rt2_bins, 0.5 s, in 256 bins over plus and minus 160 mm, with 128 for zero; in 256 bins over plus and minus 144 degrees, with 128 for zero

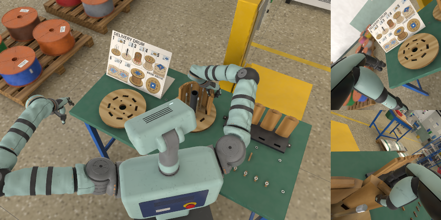R 489 -331 185, 0 0 -100, -26 -96 0, 14, tips 12 26 104, 17 53 105, 3 53 105. L 398 380 346, 0 0 -100, -94 34 0, 81, tips 13 10 103, 18 -89 104, 3 -90 105. Base. Camera -323 62 1289, 57 -9 -82, -18 -98 -1

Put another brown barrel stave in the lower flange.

0 130 135 125 127 127 127 253 128 128 128 128 128 128 128 128 128 128 128 128 128 128 128 0 128 128 128 128 128 128 128 128 128 128 128 128
